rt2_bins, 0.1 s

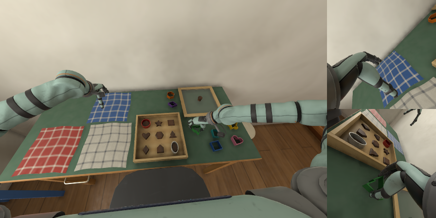R 375 -213 846, 0 0 -100, 43 90 0, 42, tips 13 6 105, 18 61 105, 3 62 105. L 501 251 998, 0 0 -100, -100 0 0, 81, tips 13 10 103, 18 -89 104, 3 -90 105. Base. Head -5 50. Camera 104 -7 1423, 59 -6 -81, -9 -100 1

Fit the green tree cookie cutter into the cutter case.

0 128 131 135 128 128 122 169 128 128 128 128 128 128 128 128 128 128 128 128 128 128 128 0 128 128 128 128 128 128 128 128 128 128 128 128 128 128
